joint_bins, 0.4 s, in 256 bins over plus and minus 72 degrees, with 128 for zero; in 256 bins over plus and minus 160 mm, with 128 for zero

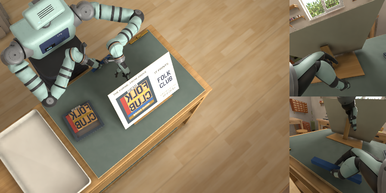R joints 66 12 -72 126 51 -111 151, 305 159 61, -7 58 -81, 99 12 0, 5, tips 13 26 104, 13 50 105, 5 37 58. L joints 58 65 -34 129 83 -102 128, 498 173 151, 14 -40 -90, -94 -35 0, 41, tips 12 -3 104, 12 -77 105, 5 -36 62. Torso joints 220. Base. Camera 1060 -242 1814, -23 25 -94, 64 77 6

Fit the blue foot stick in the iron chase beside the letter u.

128 153 142 136 137 141 116 0 129 129 128 129 128 128 128 128 126 128 128 128 128 128 128 128 131 128 128 128 128 128 128 128 128 128 128 128 128 128
